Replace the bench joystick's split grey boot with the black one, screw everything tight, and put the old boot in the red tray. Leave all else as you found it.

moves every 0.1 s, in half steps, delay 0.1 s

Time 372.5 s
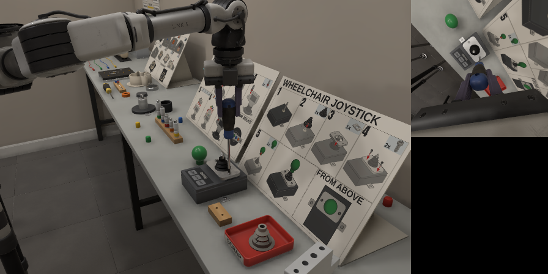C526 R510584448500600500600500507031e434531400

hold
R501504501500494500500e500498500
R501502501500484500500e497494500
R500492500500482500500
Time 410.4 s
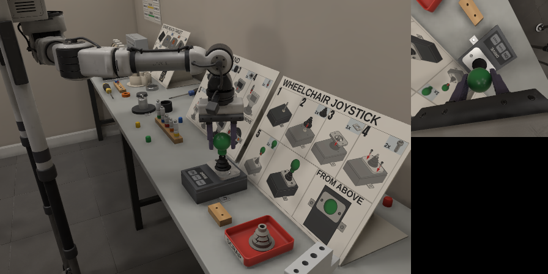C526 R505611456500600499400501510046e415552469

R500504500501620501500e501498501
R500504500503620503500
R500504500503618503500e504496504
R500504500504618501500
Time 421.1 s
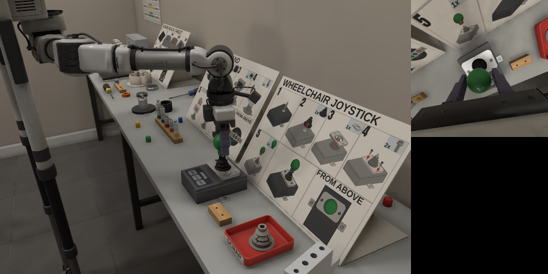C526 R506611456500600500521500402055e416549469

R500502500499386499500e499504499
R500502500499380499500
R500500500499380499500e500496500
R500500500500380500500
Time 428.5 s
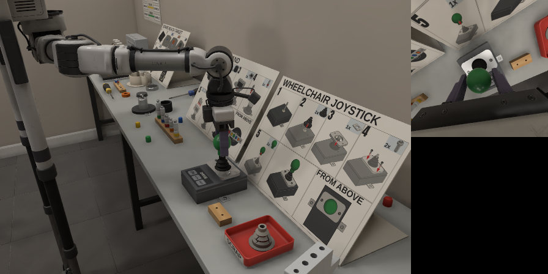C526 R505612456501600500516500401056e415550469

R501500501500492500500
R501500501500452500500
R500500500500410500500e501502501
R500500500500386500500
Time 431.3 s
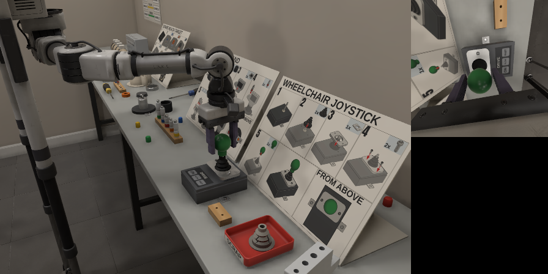C526 R506612456500600500421500439056e416554469

R500500500499386499500
R500500500500426500500
R500500500500468500500
hold
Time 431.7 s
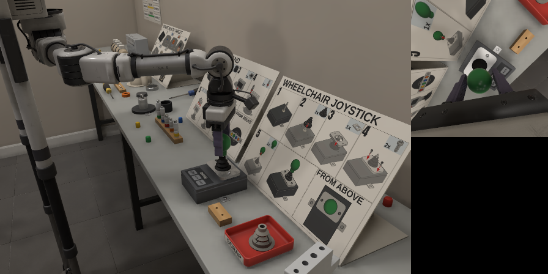C526 R505612456500600500473500404056e416555469

R500500500500500500460
R500500500500502500460
R500500500500502500460
R500500500500500500460
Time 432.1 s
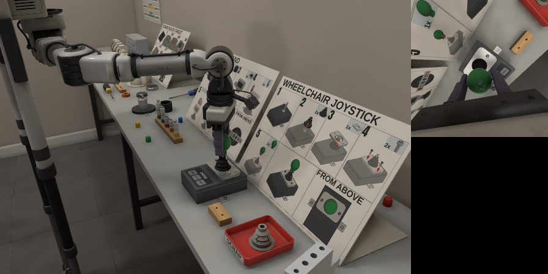C526 R506612457500600500473500404047e416555469

R500500500500500500490
R500500500500500500490
R500500500500508500490
R500500500500546500500
R500500500500590500500
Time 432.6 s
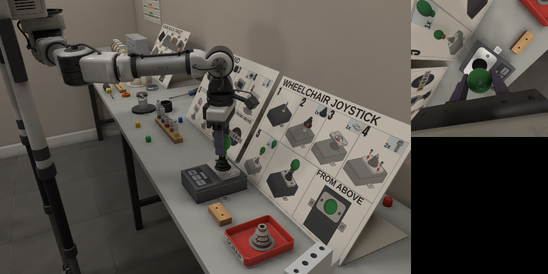C526 R506612457500600500472500404046e416555469

R500500500500614500500
R500500500501620501500
R500500500501620501500
R500500500501620501500
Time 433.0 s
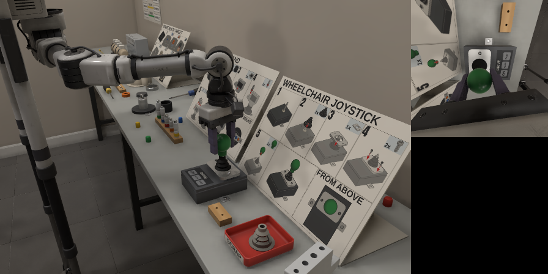C526 R505612456500600500417500444046e416557469

R500500500501620501500
R500500500501622501500
R500500500501622501500
R500500500501620501500
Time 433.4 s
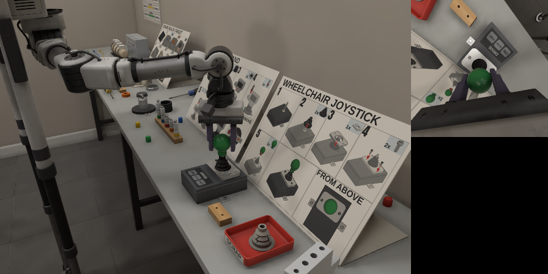C526 R505612456500600500403500525046e416560469

R500500500501620501500
R500500500501620501500e501446496
R500500500503620503500
R501500499504622501500
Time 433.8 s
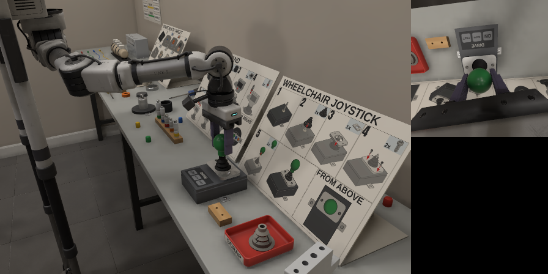C526 R505612456500600499453501588046e415559469

R501500499504622501500
R501500499504622501500
R501500499503620500500
R503500500504620498500
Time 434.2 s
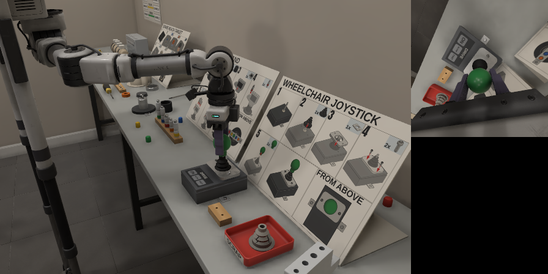C526 R505612457499600499534502594046e416556469

R501500499504620498500
R501500499504622498500
R501500499503622497500
R501500499501622499500
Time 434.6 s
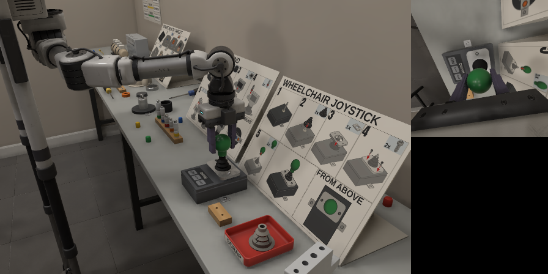C526 R505612457499600500592501538047e416559470

R501500499501620499500
R501500499500620497500
R501500499501620499500
R500500497500622500500e492446490
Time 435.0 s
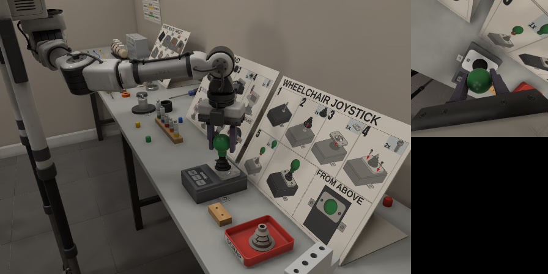C526 R505612457499600500590501457046e417561470

R500500497500620500500
R500500497500614500500
R500500497500574500500
R499500499500532500500
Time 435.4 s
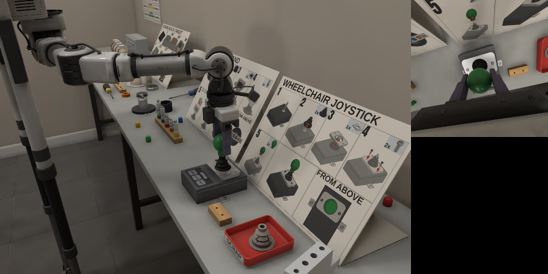C526 R506612457500600500530500405046e416555469

Re503450503
Re503450503
Re503450503
hold
hold
R499500499500500500510
R499500499500500500509
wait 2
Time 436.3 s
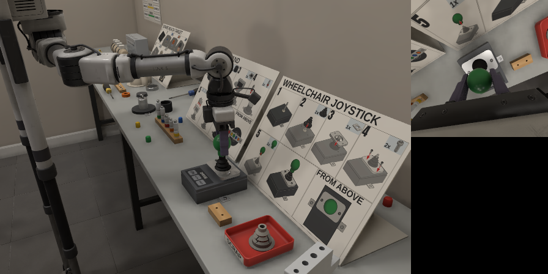C526 R506612457501600500516500401046e415556469

hold
hold
R501500501500478500500
R501500501500440500500
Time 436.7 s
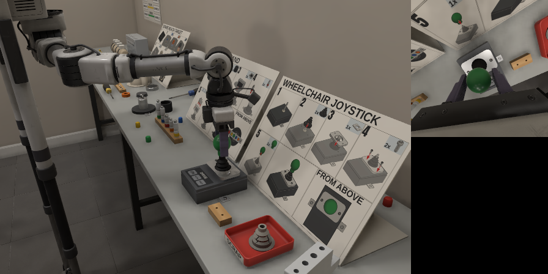C526 R505612456501600500516500401055e415556469

R500500500500410500500
R500500500499400499500e501494499
R500500500499398499500
R500500500499398499500
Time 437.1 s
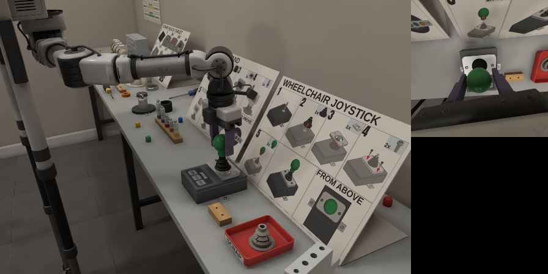C526 R505612456500600501563500423055e416556469

R500500500500398500500e501498501
R500500500500398500500
R500500500499398499500
R500502500499398499500e501498499
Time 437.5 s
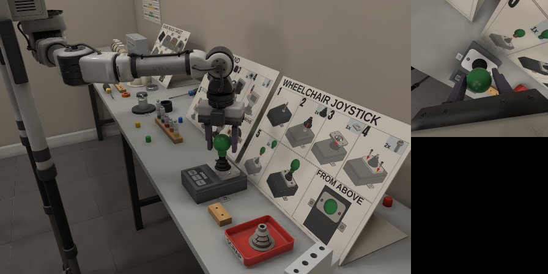C526 R505612456500600500598500482055e416555469

R500500500500398500500
R500498500500398500500
R500500500500420500500
R500500500500458500500
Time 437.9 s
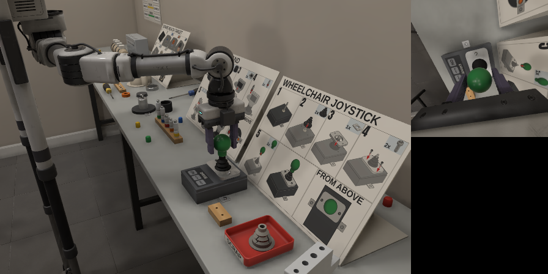C526 R505612456500600500586500551055e416556469

R500500500500488500500
hold
R500500500500500500460
R500500500500500500460
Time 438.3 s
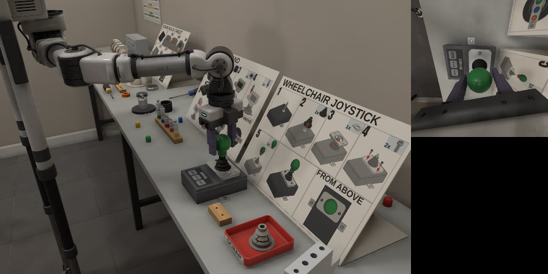C526 R505612456500600501575500566055e416556469

R500500500500500500460
hold
hold
R500500500500500500460
R500500500500500500490
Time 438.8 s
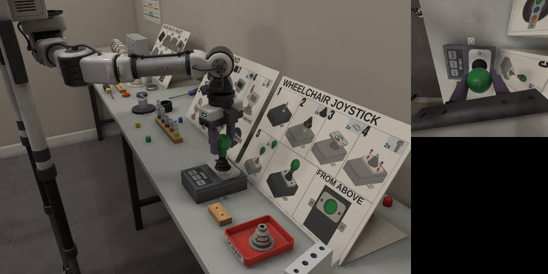C526 R505612456500600501575500566047e416556469

R500500500500500500490
R500500500500522500490e499492499
R500500500500560500500
R500500500500590500500
R500500500500600500500
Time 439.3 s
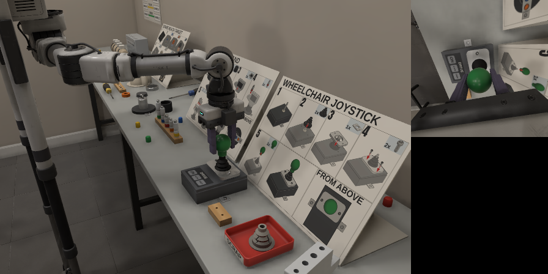C526 R505612456500600500589500545046e416555469

R500500500501602501500e500498500
R500500500501602501500
R500500500501602501500
R500500500501602501500e500498500
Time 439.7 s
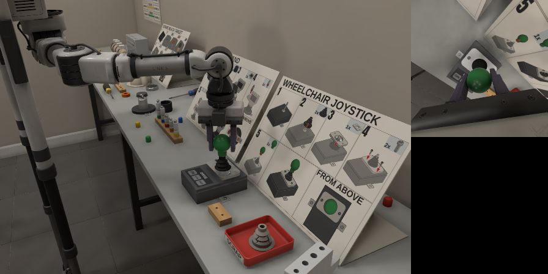C526 R505612456501600500597499476046e415555469

R500500500501602501500
R500500500501602501500
R500500500503602503500
R500500500503602503500
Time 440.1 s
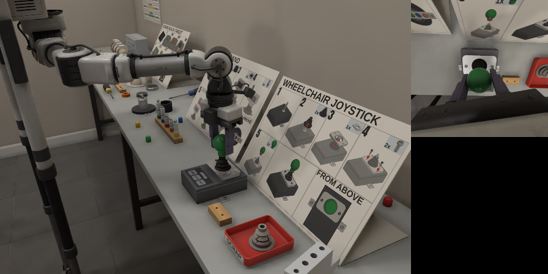C526 R505612456501600499559499419046e415556468

R500500500503582503500e504496504
R501500499501548501490
R500500500500520500490
R501500499501508499490
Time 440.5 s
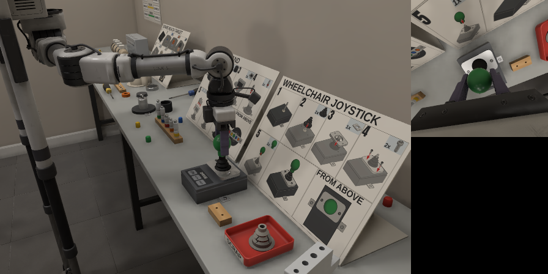C526 R505612457500600500520500402047e416556469

hold
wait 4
R500500500501506501529
hold
hold
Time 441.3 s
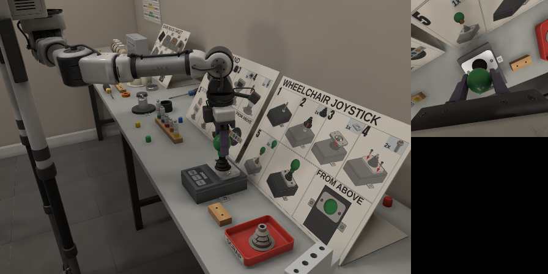C526 R505612457500600500519500402047e415556469

hold
hold
hold
R500500500500502500500
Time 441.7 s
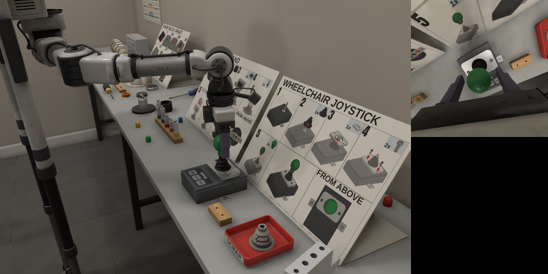C526 R505612456500600500517500402076e416556469

hold
R500492500500500500535
R500478500
R500454500
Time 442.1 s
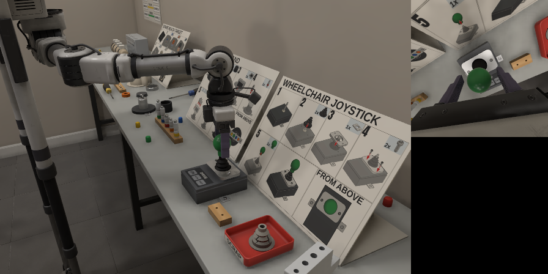C526 R505611456500600500517500401075e416556469

R500430500
R500414500
R499412501e502450507
R499424501
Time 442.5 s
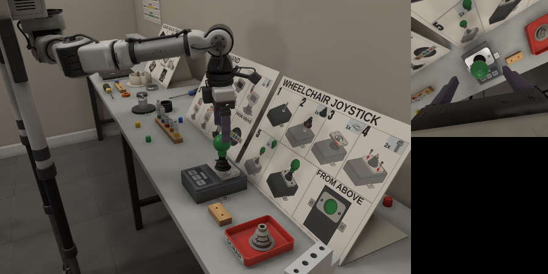C526 R506597456500600500517500401107e416550469

R500446500
R501470501
hold
R500496500
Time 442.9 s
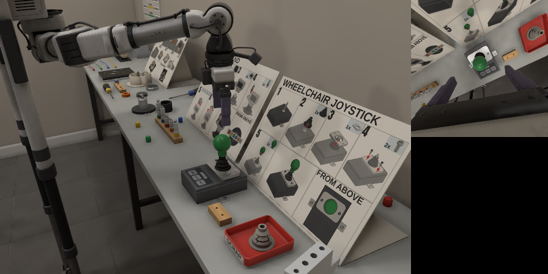C526 R505587457500600500517500401110e417543471

hold
hold
hold
hold
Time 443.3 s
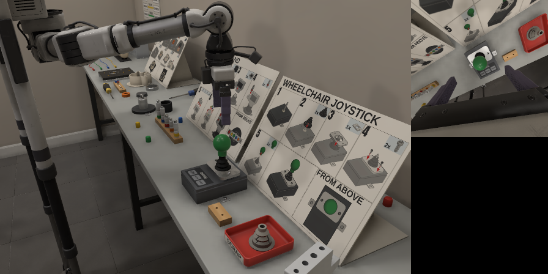C526 R505587456500600500517500401110e417543471

hold
hold
hold
hold
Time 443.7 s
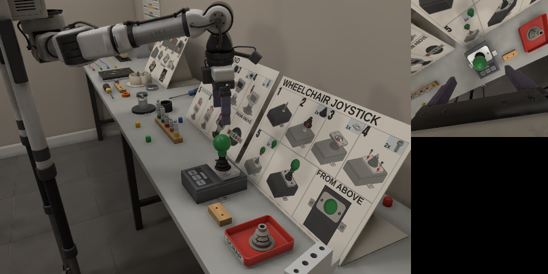C526 R505587456500600500517500401110e417543471

done
